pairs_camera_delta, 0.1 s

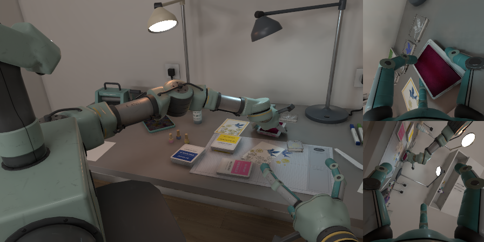R 240 128 592, -3 -42 91, -7 -91 -42, 137, tips 0 -77 146, 66 38 147, -66 39 146. L 364 5 1137, 46 18 87, 63 62 -47, 71, tips 0 56 146, 20 -12 143, -43 -28 146. Camera 1309, -8 -90 -43

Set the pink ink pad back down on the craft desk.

R: thumb thumb_x=+0 thumb_y=-1 thumb_z=+0 index index_x=+0 index_y=+0 index_z=+0 middle middle_x=+0 middle_y=+0 middle_z=+0 | L: position x=-1 y=+0 z=+1 grip=-15 thumb thumb_x=+0 thumb_y=-19 thumb_z=-1 index index_x=+0 index_y=+0 index_z=+0 middle middle_x=+20 middle_y=+25 middle_z=-6
